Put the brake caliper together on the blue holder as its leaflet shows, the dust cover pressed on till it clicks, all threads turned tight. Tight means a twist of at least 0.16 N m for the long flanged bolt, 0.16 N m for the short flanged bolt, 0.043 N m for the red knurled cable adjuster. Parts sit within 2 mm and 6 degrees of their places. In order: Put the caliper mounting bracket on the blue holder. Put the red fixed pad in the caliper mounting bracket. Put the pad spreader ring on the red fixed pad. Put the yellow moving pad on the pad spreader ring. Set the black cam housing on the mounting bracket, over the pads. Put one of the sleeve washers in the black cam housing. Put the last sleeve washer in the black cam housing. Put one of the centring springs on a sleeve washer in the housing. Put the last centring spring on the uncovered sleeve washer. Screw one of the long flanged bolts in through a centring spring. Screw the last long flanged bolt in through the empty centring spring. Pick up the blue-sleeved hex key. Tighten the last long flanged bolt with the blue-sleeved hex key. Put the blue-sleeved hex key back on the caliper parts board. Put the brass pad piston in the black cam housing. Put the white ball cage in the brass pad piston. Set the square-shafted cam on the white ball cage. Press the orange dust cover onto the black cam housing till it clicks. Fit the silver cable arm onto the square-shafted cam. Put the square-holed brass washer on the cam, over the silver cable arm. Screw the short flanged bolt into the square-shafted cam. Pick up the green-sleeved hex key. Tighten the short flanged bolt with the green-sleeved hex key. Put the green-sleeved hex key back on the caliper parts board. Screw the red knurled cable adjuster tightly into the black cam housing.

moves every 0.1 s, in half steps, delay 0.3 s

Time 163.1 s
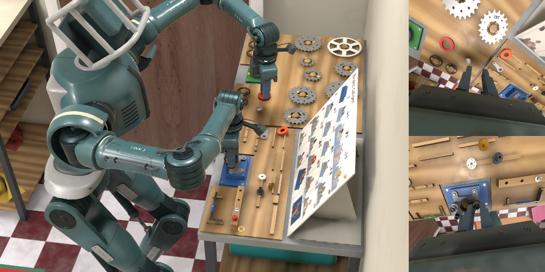C542 R499839605500600500492500400015e473776534 L528831668499600499515499401024e485771730

hold
hold
hold
R500500500500508500500
R500502500500548500500
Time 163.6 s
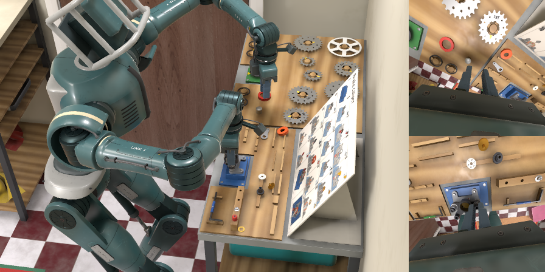C542 R499839604500600500491500400009e473776534 L528831668499600499515499401024e485771730

R500502500500592500500
R500502500500610500500e498486502
R500502500500614500500
R500502500500614500500
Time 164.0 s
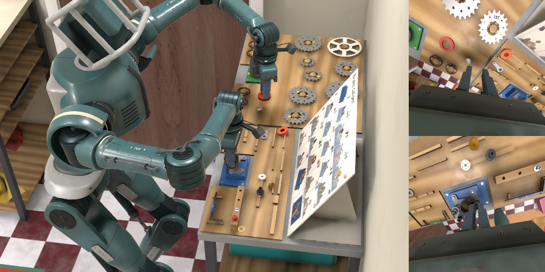C542 R499839604500600500467500406008e472776534 L528831668499600499515499401024e485771730

R500502500500614500500
R500502500500614500500
R500502500500614500500e499484504
R500502500500614500500
